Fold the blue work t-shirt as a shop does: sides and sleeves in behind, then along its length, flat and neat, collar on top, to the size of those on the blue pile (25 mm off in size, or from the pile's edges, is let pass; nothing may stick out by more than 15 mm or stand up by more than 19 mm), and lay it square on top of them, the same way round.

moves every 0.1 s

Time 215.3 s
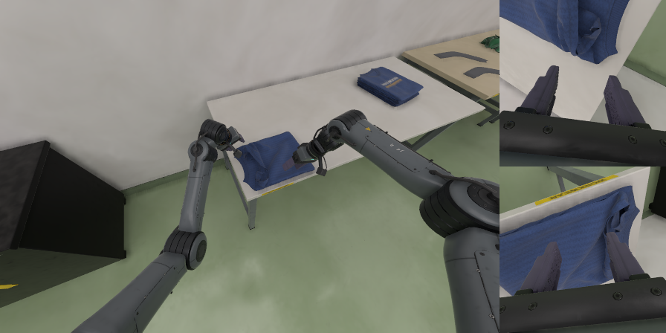C557 R545652347457590505415461466059e595572273 L485646374526584547417544466060e455630265 E506557

R516505503499500503500 L501497498
R510503502499500502500
hold
hold
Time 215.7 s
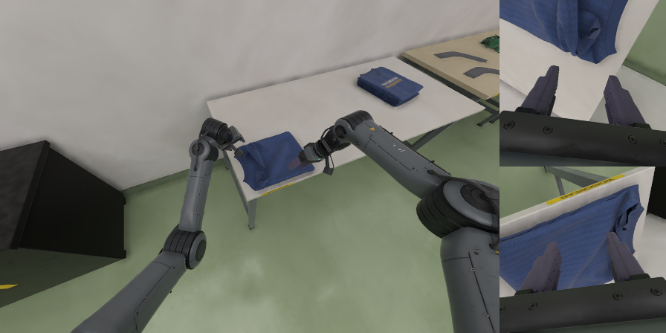C557 R550654348453588504416457466059e595573273 L485645373524585547416543466060e455630265 E506557

hold
hold
B501494505
B504484514
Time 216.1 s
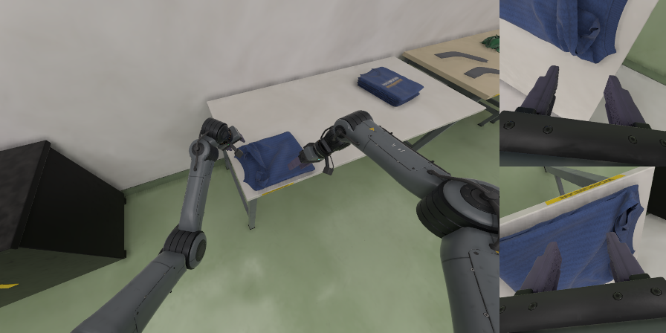C557 R549654348453588504416457466059e595573273 L485645373524585547416543466060e455630265 E506557

L502500500 B507473524
B510463533
B513455541
B515448547
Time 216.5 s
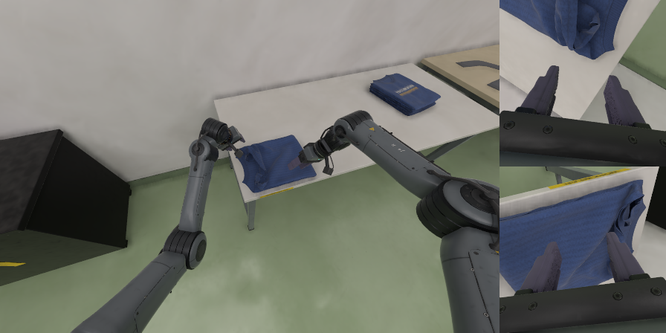C557 R549654348454588504416457466059e595573273 L485645373524585547416543466060e455630265 E506557

B516442552
B518439555
R501500500 B519437556
B518438556
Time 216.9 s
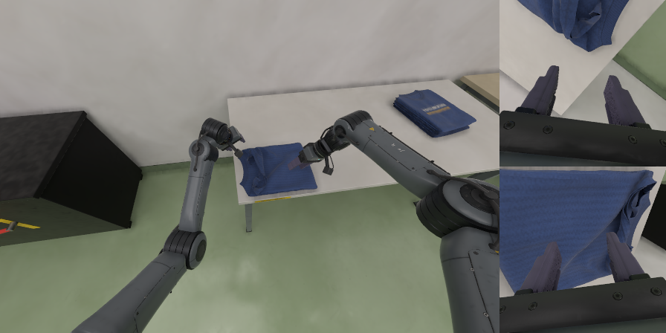C557 R549654347454588504416457466059e595573273 L485645373525585547416543466060e455630265 E506557

B517441554
B516445550
B514451544
B512459537
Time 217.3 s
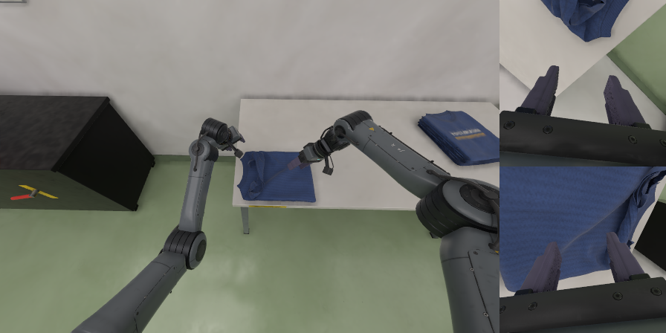C557 R549654348454589504416457466059e595573273 L485645373525585547416543466060e455630265 E506557

B509469529
L498500500500500501500 B505479520
B502489510
hold
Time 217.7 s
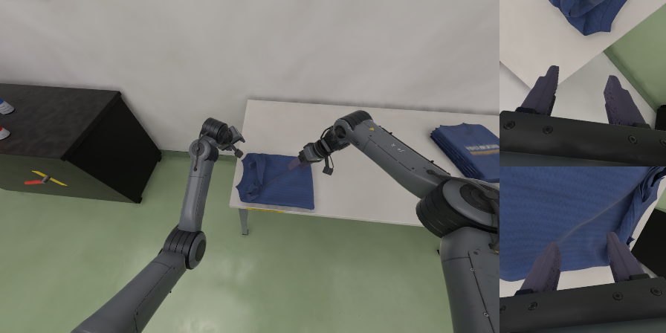C557 R549654348454589504416457466059e595573273 L485645373524585547416542466060e454630265 E506557

hold
hold
hold
hold
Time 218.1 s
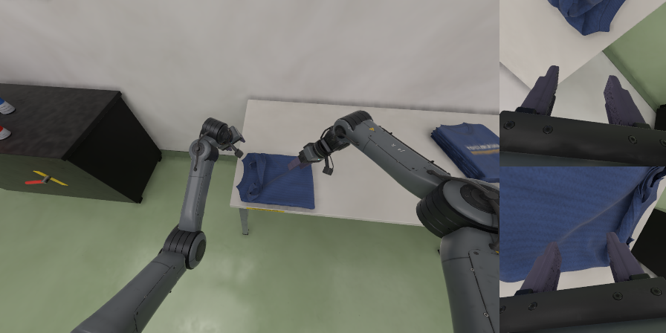C557 R549654348454588504416457466059e595573273 L485645373524585547416542466060e455630265 E506557

R499501500498503501500 L499500500500501500500
R497501501496506502500 L497500500
R497502502495508502500 L496500499500502500500
R497502502495508502500 L496500499500503500500
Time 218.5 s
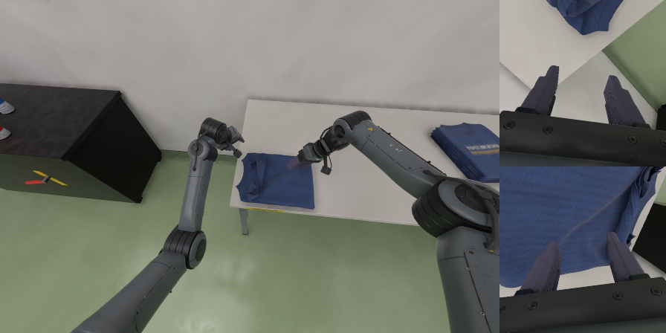C557 R548654348452588503415454475059e594574273 L484645373525585546415542468060e455630265 E506557

R497502501494509503500 L496501499
R497502501494510503500 L495501499500502500500
R496503502493510503500 L494501499500503500500
R496503502493511503500 L494500499500503500500
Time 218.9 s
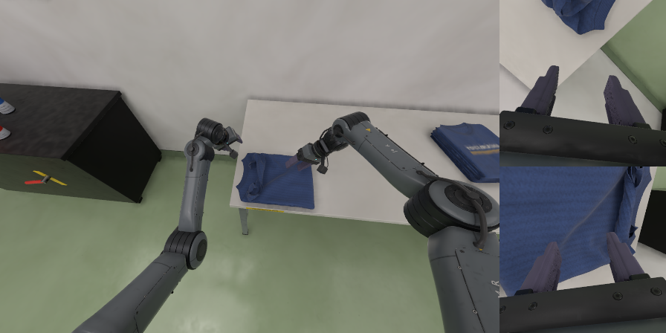C557 R547655349448586502415449492059e591577274 L482645372527585545414542471060e455630265 E506557

R495503502493512503500 L494500500500503500500
R496503502492512504503 L495500499500503500500
R496503502492513504500 L495500499500503500500
R495503502492513504500 L494500499500504500500
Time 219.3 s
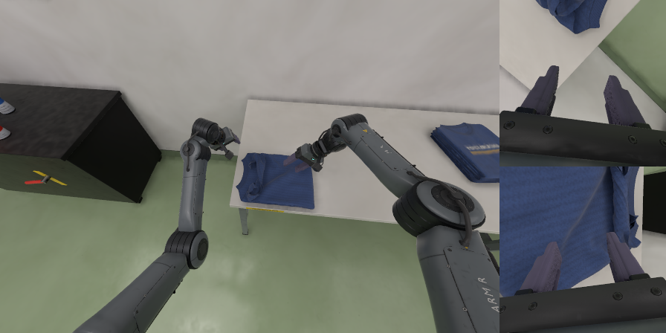C557 R545657349445583502417445511060e589580275 L480645372529585544413542475060e456630265 E506557

R496504502491513504500 L493500499500504500500
R495503502491514504500 L493501499500504500500
R494503503491514504500 L493500500500503500500
R495504503491514504500 L493500499500503500500
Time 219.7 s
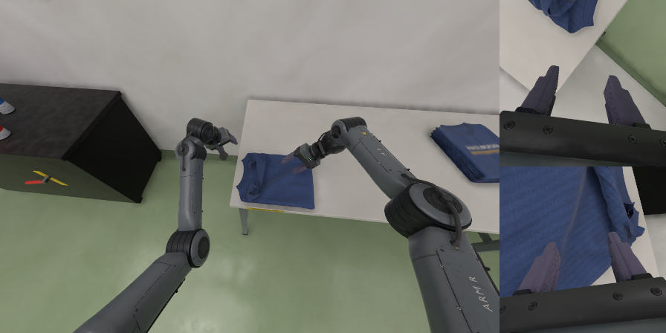C557 R543658350440580503427443539063e586583275 L476646372531585542412542480060e457629265 E506557

R494503503491515505500 L493500499500504500500
R495504502491515505500 L493500499500504500500
R495504502490515504500 L494501499500504500500
R495503502490515504500 L493501499499504500500
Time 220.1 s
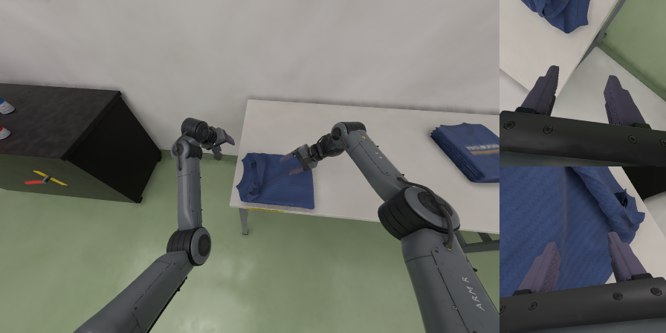C557 R540660352436576506443446562063e585587275 L474646371534585541411543486060e458628266 E506557

R494503503491515505500 L492500499499504500500
R495504503491515505500 L493500499500504500500
R495504502491515504500 L493501499500504500500
R495504502491515504500 L493500499500504500500
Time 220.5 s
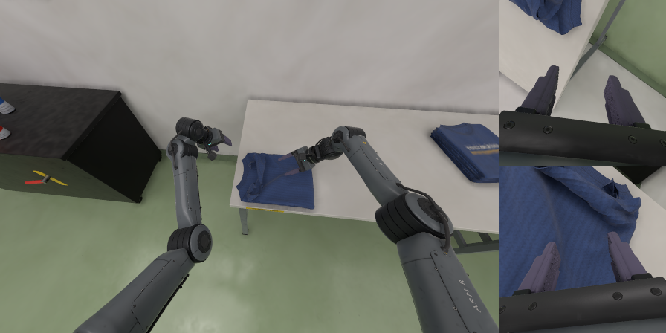C557 R538661353432573511463453580063e587592273 L470646371537585538410543491060e459626267 E506557

R495503503491514505500 L493500499500504500500
R495503503491514505503 L493501499500503500500
R494503502491514504500 L493500499500503501500
R494504502491514504500 L494500499500504501500
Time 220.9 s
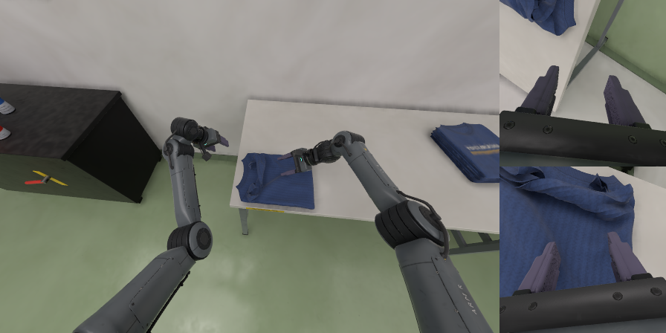C557 R536663354431570516485464592063e588597271 L467646370538585536409542496060e459625268 E506557

R495504503491514504500 L494500499500504500500
R495503503492514504500 L493500499500503500500
R495503502492513504500 L493501499500503500500
R496503501492512504500 L494501498500503500500
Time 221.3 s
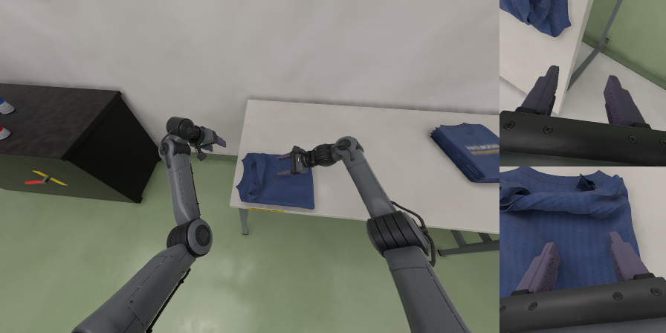C557 R533664355430568522507476597066e585606268 L464646370540585534409542501060e459624269 E506557

R495502502492511504500 L495500499500503500500
R495503502493511503500 L495499500500503500500
R496503502494511503500 L494500500500503500500
R497503501494511503500 L494501499500503500500
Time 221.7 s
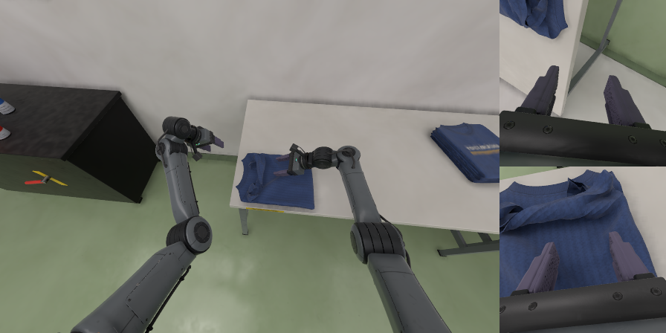C557 R531666355431567526524488596066e578615265 L462646370542585532410542506060e459622271 E506557

R497502502494510503500 L496501499
R497502502494509503500 L496500499500502500500
R497501503495508502500e479511496 L496500500500502500500
R498502502496507501500e481509496 L497500500500502500500
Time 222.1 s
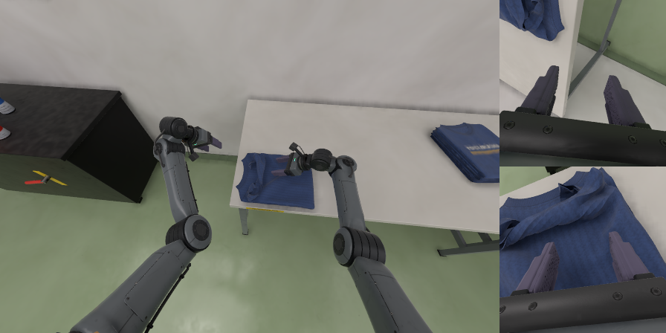C557 R530666356432567529537498593066e569621263 L460646369543585531410542509060e459622272 E506557

R499502500498504501500
R500501500
R501499501500500500500
R500499501
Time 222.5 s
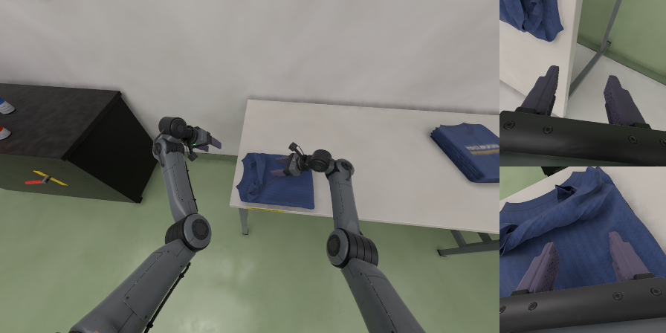C557 R530667356432567530541500591066e566622262 L460647369543585530410542509060e458621272 E506557

hold
hold
hold
R500501500499500499500
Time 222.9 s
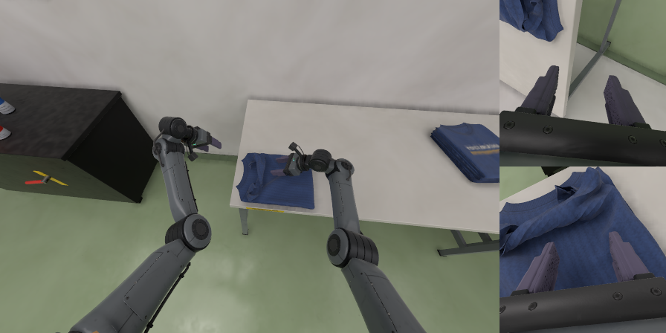C557 R530667356432567530541500591066e566622262 L460647369543585530410542509060e458621272 E506557

R499502501499499497500e494499502
R498503501499499496500e492499503
R497504501498499496500
R498504501498499495500
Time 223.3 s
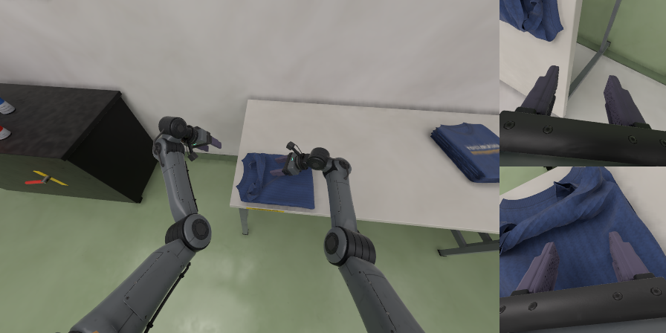C557 R529668357435571528539500592066e565621263 L460646369543585530410542509060e458621272 E506557

R499504501498498494500e494496503
R498504501497498494500e492495504
R496505501497499494500e493496504
R497505502498499494500e494497503
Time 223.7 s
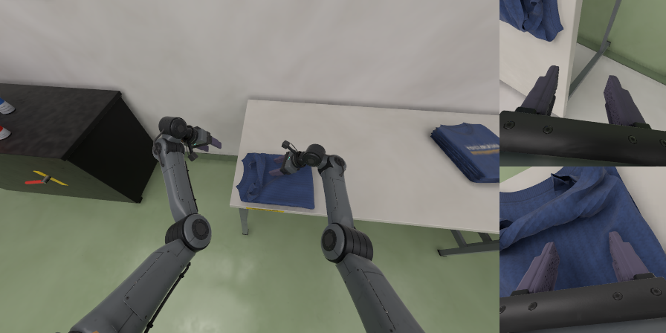C557 R528670357441577523537500593066e562619265 L460646369543585530410542509060e458621272 E506557

R497505501498498493500e494496503
R495504501497498493500e493495504
R493504501497498493500e493495504
R492504501498497493500e494494504
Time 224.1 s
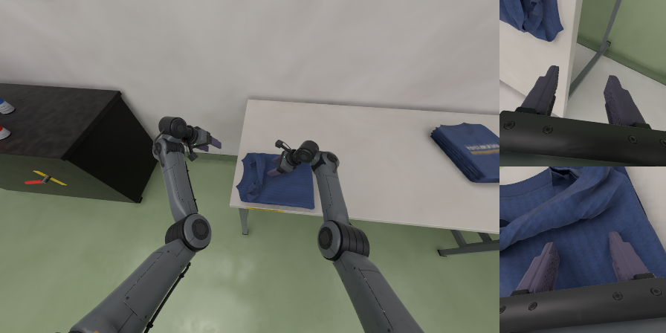C557 R526672358449584518534500594066e559617267 L460646369543585530410542509060e458621272 E506557

R492503501498497494500
R490502501498498495500
R488502501499499496500
R485502501
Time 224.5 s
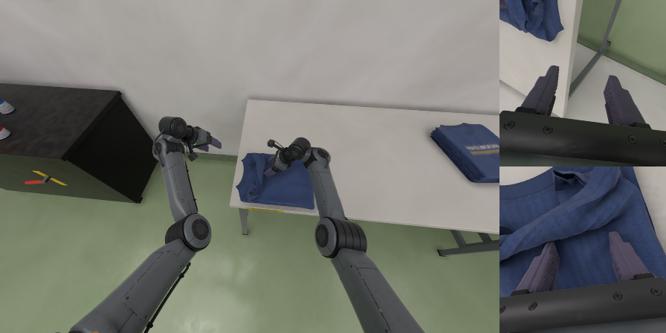C557 R522673358455588515531500595066e556614268 L460646369543585530410542509060e458621272 E506557

R483501501
R483500502
R484500502
R486500502
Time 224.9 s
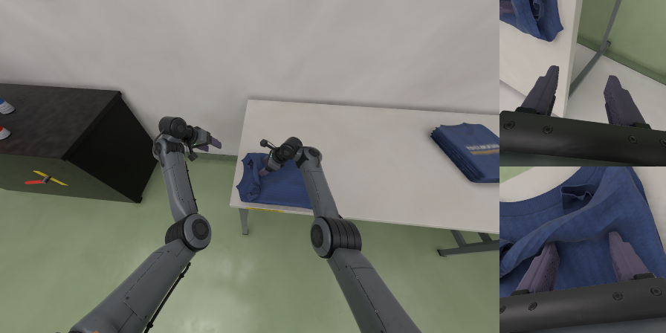C557 R514674359455588514531500595065e553613269 L460646369543585530410542509060e458621272 E506557

R487500501
R488500501
R490500501
hold
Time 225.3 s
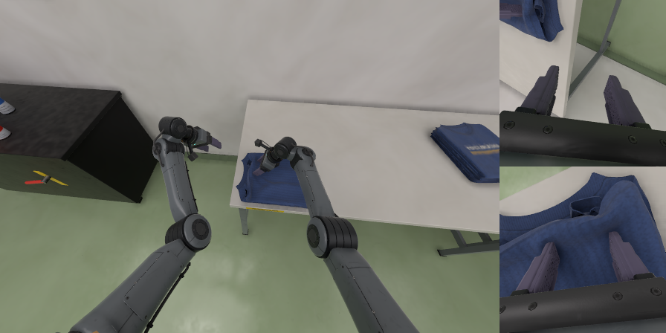C557 R509674359455588514531500595066e551612269 L460646369543585530410542509060e458621272 E506557

hold
R500500500
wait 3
R499500500
hold
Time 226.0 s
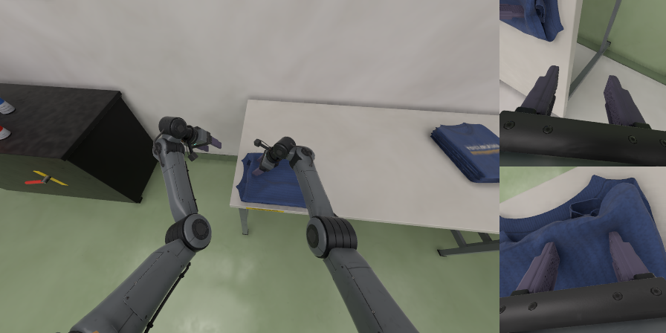C557 R509674359455588515531500595066e550612269 L460646369543585530410542509060e458621272 E506557

hold
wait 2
R496500501
R493500501
R491500501
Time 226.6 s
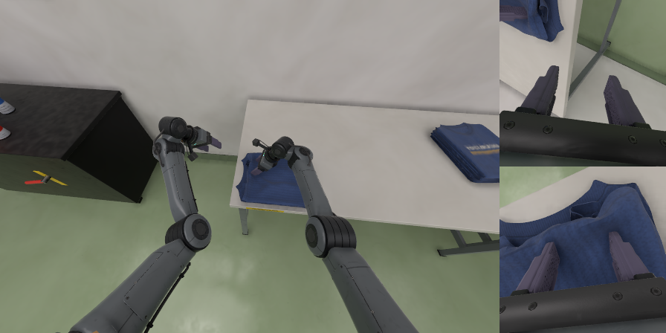C557 R507674360455588515531500595066e550612269 L460646369543585530410542509060e458621272 E506557

R490501501
R489501502
R488501502
R487501502
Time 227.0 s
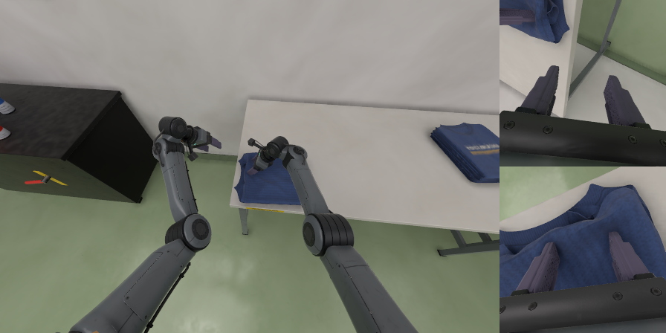C557 R502674361455588515531500595065e548610270 L460646369543585530410542509060e458621272 E506557

R486500502
R486500502
R487501502
R487500502
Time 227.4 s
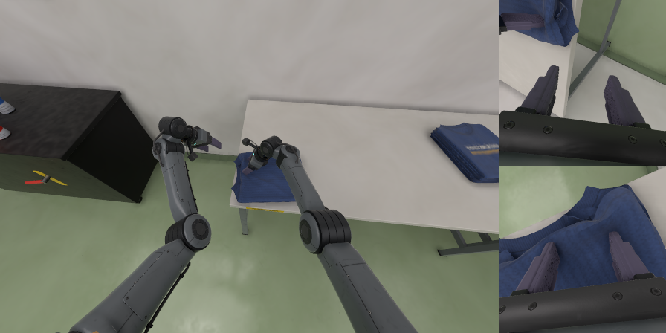C557 R496674361455588515531500595065e545606272 L460646369543585530410542509060e458621272 E506557

R486500501
R488501501
R489501501
R491500500
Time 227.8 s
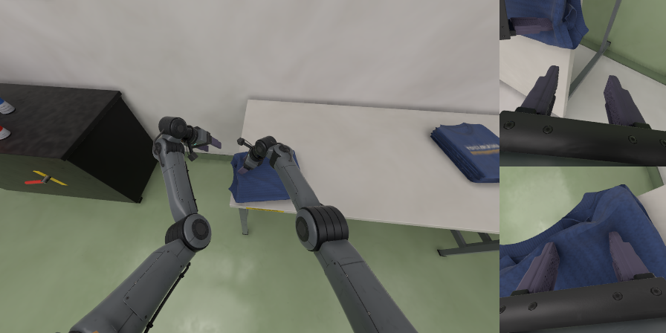C557 R491674362455588515531500595066e542603273 L460646369543585530410542509060e458621272 E506557

R492500500
hold
hold
hold
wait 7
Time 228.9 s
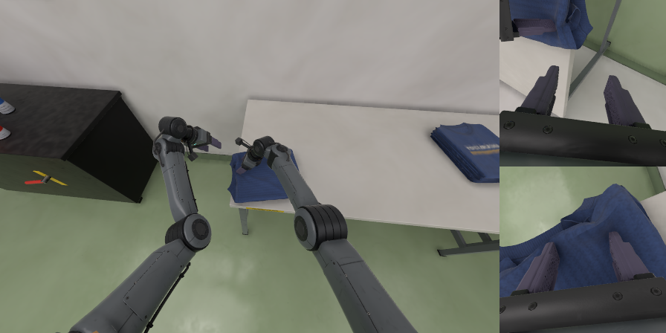C557 R489674362455588515531500595065e541601273 L460646369543585530410542509060e458621272 E506557

R498495500
R497489500
R497485500
R498484499
